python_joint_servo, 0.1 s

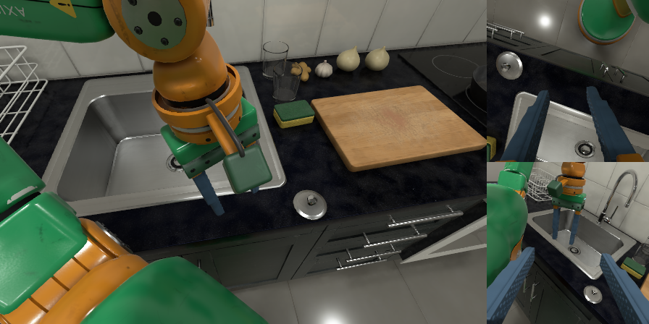R joints 53 51 19 131 -44 87 -5, 215 -85 1199, 9 95 -30, 99 -5 16, 80. L joints 2 135 38 131 -33 74 -59, 239 146 1069, 10 -11 -99, -92 37 -14, 45. Torso joints 777. Camera 114 43 1340, 51 36 -78, 58 -82 0
right.servo_j([0.923, 0.884, 0.334, 2.285, -0.772, 1.522, -0.082])
right.gripper.move(0.080)
left.servo_j([0.034, 2.361, 0.660, 2.290, -0.584, 1.296, -1.035])
left.gripper.move(0.045)
torso.move(0.777)

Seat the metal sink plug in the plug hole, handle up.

right.servo_j([0.924, 0.884, 0.333, 2.284, -0.772, 1.522, -0.082])
left.servo_j([-0.010, 2.358, 0.627, 2.323, -0.654, 1.176, -0.858])
